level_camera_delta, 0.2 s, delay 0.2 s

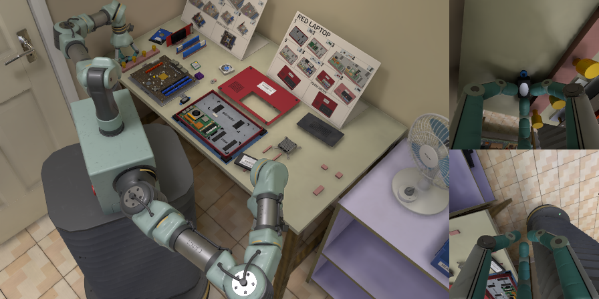R 124 1146 626, 0 100 0, -100 0 2, 13, tips 0 -15 146, 13 7 146, -13 7 147. L -421 1329 1528, 1 99 -11, 99 0 16, 20, tips 0 19 133, 17 -10 133, -14 -8 132. Base. Camera 2136, 1 79 61, 100 -1 0

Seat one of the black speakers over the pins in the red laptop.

R500500500500500500501t500500500i500500500m500500500 L501496500500500500485t500497497i495503497m502501498 B500500500
